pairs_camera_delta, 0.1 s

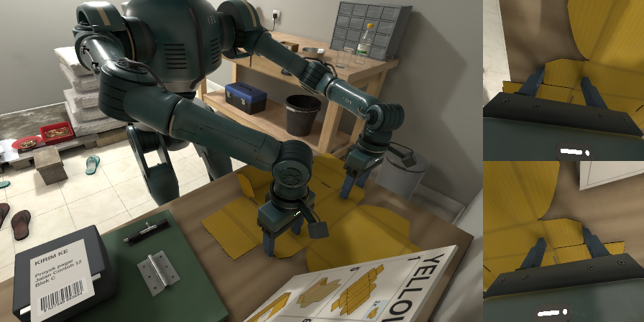R 89 167 544, 3 78 62, -78 41 -48, 72. L 299 74 685, -10 83 55, -77 29 -57, 71. Base. Camera 1286, 3 -81 -59

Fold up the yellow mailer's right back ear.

R: position x=+4 y=-4 z=+0 rotation rx=+0.9 ry=+0.3 rz=-0.9 grip=-1 | L: position x=-4 y=-1 z=-4 rotation rx=-1.0 ry=-0.8 rz=+1.0 grip=-1
